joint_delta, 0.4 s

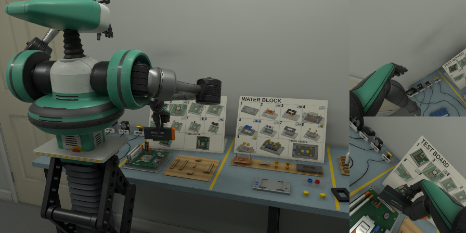R joints 68 46 -93 111 32 -62 72, 466 -92 147, 0 0 -100, 99 15 0, 16, tips 15 30 124, 24 60 125, 7 60 125, -10 42 56, -22 42 51. L joints 101 37 -54 84 66 -105 36, 532 198 600, 0 0 -100, -100 0 0, 96, tips 15 12 123, 21 -106 124, 4 -106 125, -13 -107 122, -28 -104 102. Torso joints 404. Base. Camera -898 -684 735, 88 33 -33, 33 -94 -5

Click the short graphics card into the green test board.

R462391486414438431634485t502516495i499493498m499491496r500500500l500500500 L500500500501500499501500 B500500500
